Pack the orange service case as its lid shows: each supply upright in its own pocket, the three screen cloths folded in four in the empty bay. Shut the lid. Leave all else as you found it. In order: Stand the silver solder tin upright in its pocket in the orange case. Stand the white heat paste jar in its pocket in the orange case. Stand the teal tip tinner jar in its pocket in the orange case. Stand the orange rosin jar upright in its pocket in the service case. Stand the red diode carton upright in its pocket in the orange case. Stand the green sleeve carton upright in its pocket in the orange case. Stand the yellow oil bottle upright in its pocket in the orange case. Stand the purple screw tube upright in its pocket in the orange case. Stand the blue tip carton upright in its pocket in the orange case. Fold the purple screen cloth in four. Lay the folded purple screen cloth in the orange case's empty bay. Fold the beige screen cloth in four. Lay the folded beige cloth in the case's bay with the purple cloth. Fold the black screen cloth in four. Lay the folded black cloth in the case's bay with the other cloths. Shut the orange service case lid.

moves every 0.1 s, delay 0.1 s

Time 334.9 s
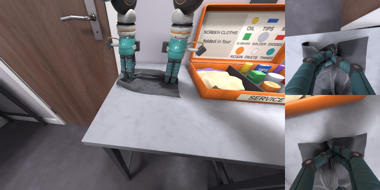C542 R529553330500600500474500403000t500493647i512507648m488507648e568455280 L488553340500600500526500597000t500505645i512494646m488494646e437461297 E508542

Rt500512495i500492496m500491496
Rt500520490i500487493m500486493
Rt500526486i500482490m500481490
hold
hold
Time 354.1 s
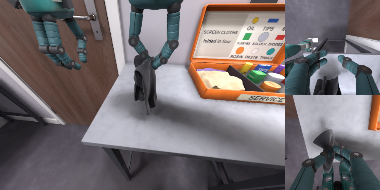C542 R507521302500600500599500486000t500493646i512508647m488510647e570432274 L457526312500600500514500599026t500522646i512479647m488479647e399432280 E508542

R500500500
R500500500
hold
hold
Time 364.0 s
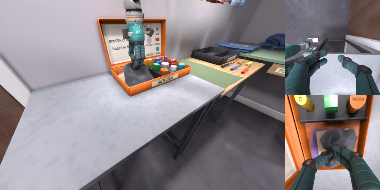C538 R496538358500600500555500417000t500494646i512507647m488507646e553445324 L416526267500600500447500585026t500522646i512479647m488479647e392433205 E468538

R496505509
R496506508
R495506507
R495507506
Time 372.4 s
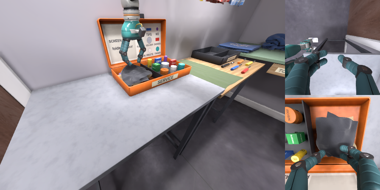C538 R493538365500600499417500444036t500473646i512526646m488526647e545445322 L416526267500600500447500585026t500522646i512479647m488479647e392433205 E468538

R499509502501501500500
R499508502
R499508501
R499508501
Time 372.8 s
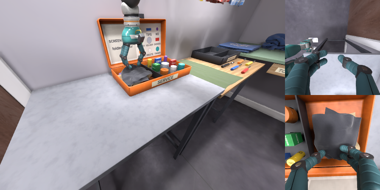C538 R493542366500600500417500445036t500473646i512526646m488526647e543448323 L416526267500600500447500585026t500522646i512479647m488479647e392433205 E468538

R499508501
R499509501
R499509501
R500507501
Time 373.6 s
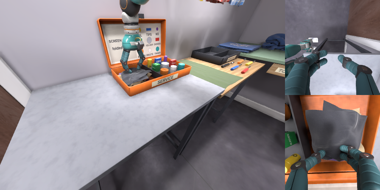C538 R493547366500600500417500444036t500473646i512526646m488526647e542452323 L416526267500600500447500585026t500522646i512479647m488479647e392433205 E468538

Rt500496500i500503500m500503500
R500501501t500488500i500511500m500512500
Rt500486500i500513500m500514500
R501502500
Rm500507500
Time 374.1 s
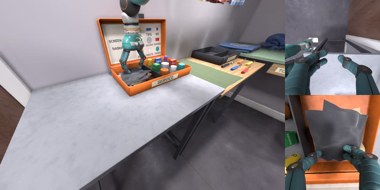C538 R493547367500600500417500444060t500461646i512538646m488538647e542452323 L416526267500600500447500585026t500522646i512479647m488479647e392433205 E468538

R501501501m500503500
hold
R500501500
R501501500
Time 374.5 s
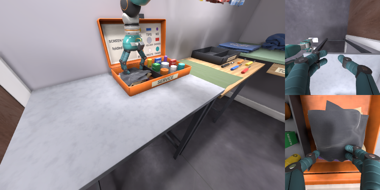C538 R493547367500600500417500445064t500459646i512539646m488540647e542453323 L416526267500600500447500585026t500522646i512479647m488479647e392433205 E468538

R501501501
R501501501
hold
R500501500
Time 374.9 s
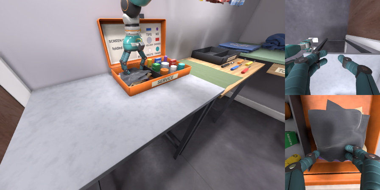C538 R493548367500600500417500445064t500459646i512540646m488540647e542453323 L416526267500600500447500585026t500522646i512479647m488479647e392433205 E468538

hold
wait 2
R500497500
R500494500
R500491500
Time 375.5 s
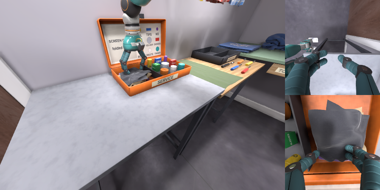C538 R493547367500600500417500444064t500459646i512540646m488540647e542452323 L416526267500600500447500585026t500522646i512479647m488479647e392433205 E468538

R500489500
R500487500
R501486499
R502483496
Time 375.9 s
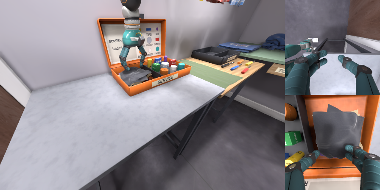C538 R493541367500600500417500444064t500459646i512540646m488540647e544448323 L416526267500600500447500585026t500522646i512479647m488479647e392433205 E468538

R504480493
R506475490
R507474486
R509477482
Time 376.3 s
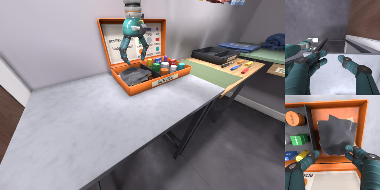C538 R496531363500600501417500445064t500459646i512540646m488540647e549439322 L416526267500600500447500585026t500522646i512479647m488479647e392433205 E468538

R511480479e522481497
R512483477
R512485477
R510489480
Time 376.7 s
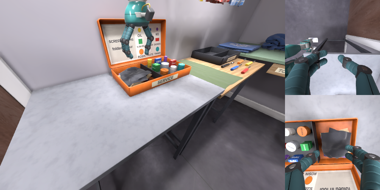C538 R501524353500600501417500445064t500459646i512540646m488540647e558430320 L416526267500600500447500585026t500522646i512479647m488479647e392433205 E468538

R507491486
R503495493
hold
R500500500
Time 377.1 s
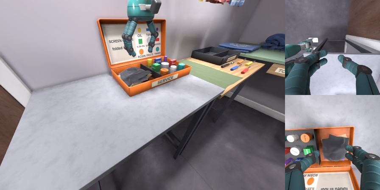C538 R502521349500600500417500445064t500459646i512540646m488540647e561427319 L416527267500600500447500585026t500522646i512479647m488479647e392433205 E468538

hold
Rt500504500i500496500m500496500
R501497502501496500500t500512500i500488500m500488500
R501493504502492500500t500512500i500488500m500488500
R501489507503488500500t500512500i500488500m500488500
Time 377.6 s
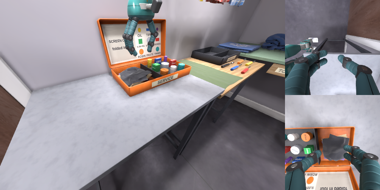C538 R503520350500600502420501440046t500468646i512531646m488532647e562427318 L416526267500600500447500585026t500522646i512479647m488479647e392433205 E468538

R502486509504485500500t500508500m500492500
R503484510505483500500t500506498i500496499m500495499
R503484509505483500500t500503500i500498500m500497500
R503485509505483500500t500504499i500498499m500497499
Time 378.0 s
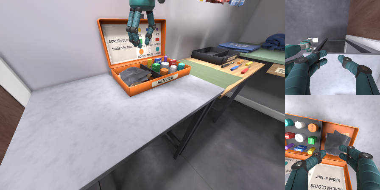C538 R504514354498600508437505423031t500476645i512524646m488524646e565425318 L416526267500600500447500585026t500522646i512479647m488479647e392433205 E468538

R503485510504483500500t500511497i500492498m500492498
R502485510504483500500t500501500i500500501m500499500
R502484510505483500500t500506498i500495499m500494499
R503484510505483500500t500496502i500500501m500501501
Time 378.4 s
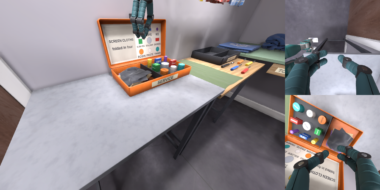C538 R505507359495599514459511410021t500482644i512521646m488520646e569424317 L416527267500600500447500585026t500522646i512479647m488479647e392433205 E468538

R503485509505483500500t500503500i500497500m500498500
R503485510505483500500t500496502i500501501m500502501
R502485510505483500500
R502486511505483500500
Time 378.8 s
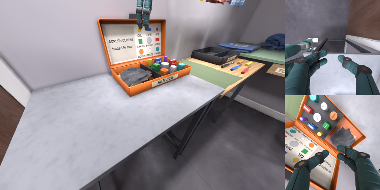C538 R506500363491598519483518403022t500480645i512519646m488519646e574423316 L416526267500600500447500585026t500522646i512479647m488479647e392433205 E468538

R501486512505483500500
R500486513505484500500
R500485515507484499500
R499486518508484499500
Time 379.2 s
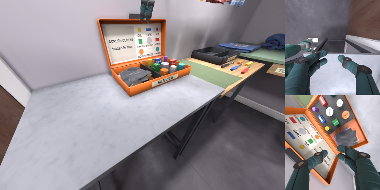C538 R506494369486596524508526404024t500479645i512520646m488520646e576423316 L416526267500600500447500585026t500522646i512479647m488479647e392433205 E468538

R497486520509485499500
R497487520509485499500
R496487520509485499500e497498500
R496488521509485499500e497500501
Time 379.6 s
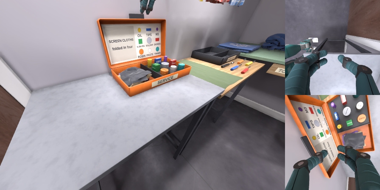C538 R504488378480592533529537412024t500479645i512520646m488520646e576424316 L416526267500600500447500585026t500522646i512479647m488479647e392433205 E468538

R495490520509485498500
R495492520508486499500
R494495520507488499500
R493499520505493500500
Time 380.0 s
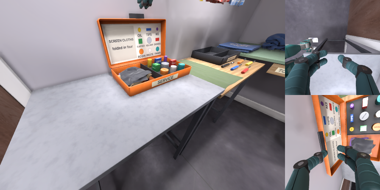C538 R502484387475589539547546425024t500479645i512520646m488520646e574426317 L416526267500600500447500585026t500522646i512479647m488479647e392433205 E468538

R492503519503498501500
R491506519
R491507518501500501500
R493506514501500501500
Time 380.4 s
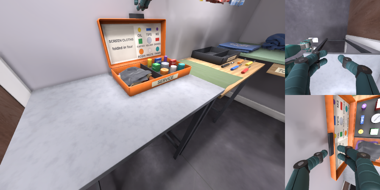C538 R498486395473587540549549427024t500479645i512520646m488520646e568430320 L416526267500600500447500585026t500522646i512479647m488479647e392433205 E468538

R495505510
hold
R499501501501500500500
hold
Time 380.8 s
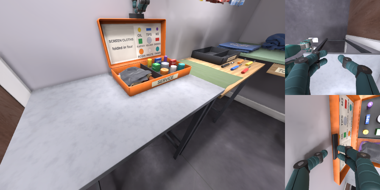C538 R497488398472587541548550428024t500479645i512520646m488520646e565432321 L416526267500600500447500585026t500522646i512479647m488479647e392433205 E468538

hold
R500501500
R500503499
R501506499
R501508499
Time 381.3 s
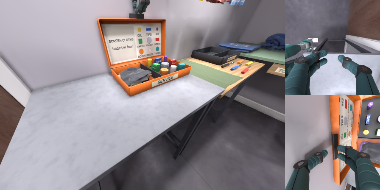C538 R497489398472587542548550428024t500479645i512520646m488520646e566432321 L416526267500600500447500585026t500522646i512479647m488479647e392433205 E468538

R501509499
R500509499
R500508500
R500508500
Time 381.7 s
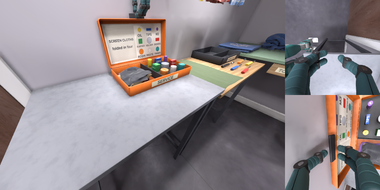C538 R497492397472587542548550428024t500479645i512520646m488520646e566433321 L416526267500600500447500585026t500522646i512479647m488479647e392433205 E468538

R500508500
R500508500
R500508500
R500505500
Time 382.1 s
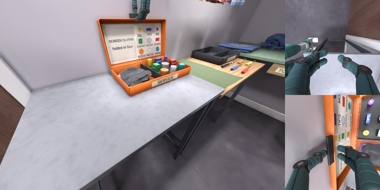C538 R497496397473587542548550428025t500478646i512520646m488520646e566434322 L416526267500600500447500585026t500522646i512479647m488479647e392433205 E468538

R500502500t500502499
hold
hold
R501500498t500500501i500497500m500497500
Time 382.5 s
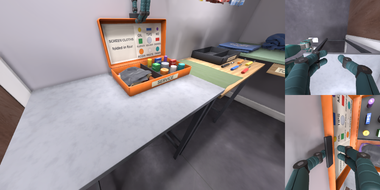C538 R497496397472587542548550428024t500479645i512520646m488520646e566435322 L416526267500600500447500585026t500522646i512479647m488479647e392433205 E468538

R503500497t500502500i500498500m500498500
R504498495t500509497i500494498m500494498
R505498493t500517493i500489496m500489496
R505498493t500519492i500487495m500487495
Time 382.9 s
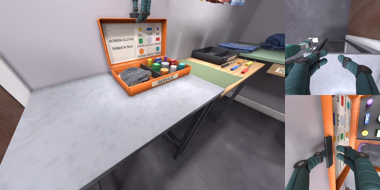C538 R498496396472587542548550428016t500483644i512516645m488516645e569433321 L416526267500600500447500585026t500522646i512479647m488479647e392433205 E468538

R505497493t500513494
R505497493t500513495i500487496m500487496
R505496493t500511496
R505496493m500488496
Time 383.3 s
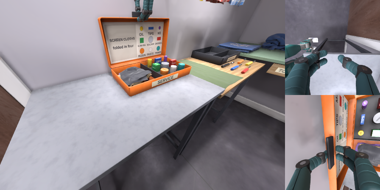C538 R500496392473587541548550428010t500487643i512515645m488515645e573431320 L416526267500600500447500585026t500522646i512479647m488479647e392433205 E468538

R505497493t500509496i500489496m500490496e507493496
R505497493t500507497i500492497m500493497
R505496493t500504499i500494498m500495498
R504496494t500502499i500496498m500496498
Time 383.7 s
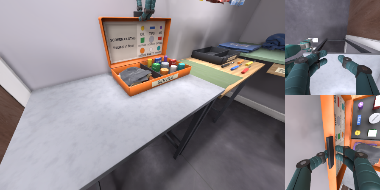C538 R502495389473587541548550428010t500487643i512514646m488514645e576429319 L416526267500600500447500585026t500522646i512479647m488479647e392433205 E468538

R503497496t500501499m500497499
R502500497t500502499i500496499m500497500
Rt500502500i500498500m500498500
Rt500504499i500498500
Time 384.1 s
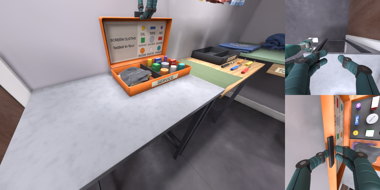C538 R503494388472587542548550428011t500485644i512513645m488513645e577429318 L416526267500600500447500585026t500522646i512479647m488479647e392433205 E468538

Rt500503499
Rt500501500i500499500m500500501
R502500497
R504500493501500501500t500500501i500500501m500501500
R507500489i500501500
R509500486501500501500i500501500m500501500
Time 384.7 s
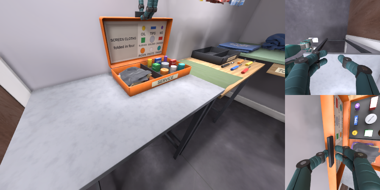C538 R505494386472586542548551428013t500484646i512514646m488514646e581428317 L416526267500600500447500585026t500522646i512479647m488479647e392433205 E468538

R510501485t500501499i500499500m500500501
R510503485501500501500t500498500i500502501m500502501
R510503485502500501500t500498500
R510503485
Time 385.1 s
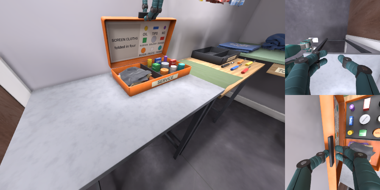C538 R509495380471585544547553429014t500484646i512515647m488515647e588427314 L416526267500600500447500585026t500522646i512479647m488479647e392433205 E468538

R510504485501500501500i500501500
R510506485502500501500
R510506486502500501500e514498493
R509506486501500501500
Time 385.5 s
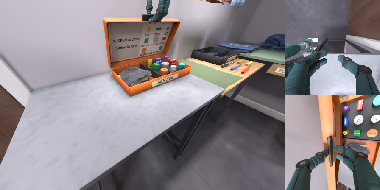C538 R513497373470583546546555431016t500483646i512516647m488516647e595427312 L416526267500600500447500585026t500522646i512479647m488479647e392433205 E468538

R509507486501500501500
R509507486502500501500
R510509487503500502500
R509510488503500502500
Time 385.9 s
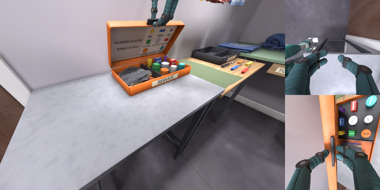C538 R517500367468581549545558432016t500483646i512516647m488516647e601428309 L416526267500600500447500585026t500522646i512479647m488479647e392433205 E468538

R509510487503500502500
R508510487503500502500
R508511488504500503500
R508512489504500503500
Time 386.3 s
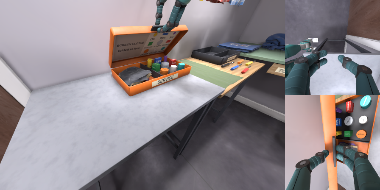C538 R521504362465578553543563435016t500483646i512516647m488516647e607431307 L416526267500600500447500585026t500522646i512479647m488479647e392433205 E468538

R508512489503500502500
R508512489503500502500
R507512489504500502500
R507513489504500503500
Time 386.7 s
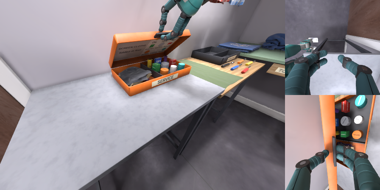C538 R524509357462573557541568439017t500483646i512516647m488516647e612435305 L416526267500600500447500585026t500522646i512479647m488479647e392433205 E468538

R507514490504500503500
R506514491504500502500
R506514491504500502500
R506515491504500503500
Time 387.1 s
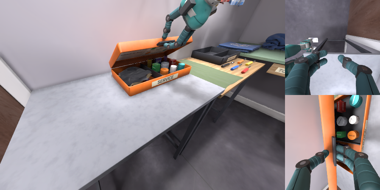C538 R527515353460568561538573443017t500483646i512516647m488516647e615439304 L416526267500600500447500585026t500522646i512479647m488479647e392433205 E468538

R504512493
R503509495502500501500
R501507497502499501500e504510500 Le500501500
R501507497501499501500e508517499 Le500501500
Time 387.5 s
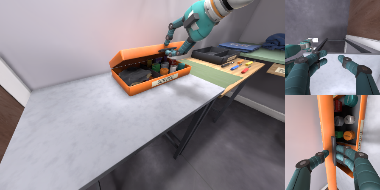C538 R529520350458564564536577446016t500483645i512516647m488517647e616442304 L416526267500600500447500585026t500522646i512479647m488479647e392433205 E468538

R502507497501500501500e509520498 Le500501500
R501507497501500501500e509520497
R501506498502500501500i500499499e509520497
R502504498m500499499e508517496
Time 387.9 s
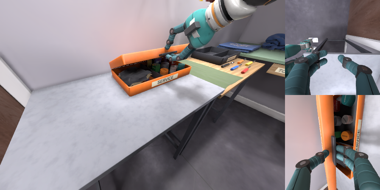C538 R529523349457563565535578448016t500483645i512517647m488517647e620451303 L416526267500600500447500585026t500522646i512479647m488479647e392433205 E468538

hold
hold
Ri500499500
Ri500498500m500499500
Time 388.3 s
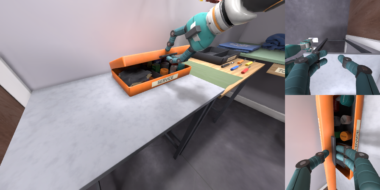C538 R530523348456562565535579449017t500483646i512516646m488516646e621453303 L416526267500600500447500585026t500522646i512479647m488479647e392433205 E468538

R500501500e503505499
R499503499501500501500e505515498 Le502497502
R500505498502500502500e509523495
R494505497503498502500e510536494
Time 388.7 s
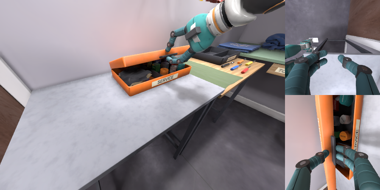C538 R530524348455560566533580450016t500483645i512516647m488516647e623458302 L416526268500600501447500585026t500522646i512479647m488479647e392432205 E468538

R491509494502497502500e509553491
R499506499503500502500e514560481
R505507502504501503500e514571469
R504509501505501503500t500497501e507587458
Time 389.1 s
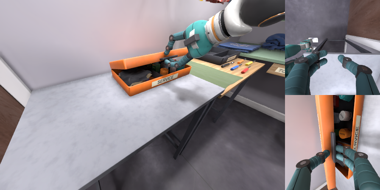C538 R528527346452556568532583454013t500485645i512515647m488516647e629483293 L416526267500600500447500585026t500522646i512479647m488479647e392432205 E468538

R506510501505501503500t500496501e495593448
R505510500505501503500t500496502e482591441
R505513499505501503500t500496502i500501500e468584436
R503512499505501503500e462567440
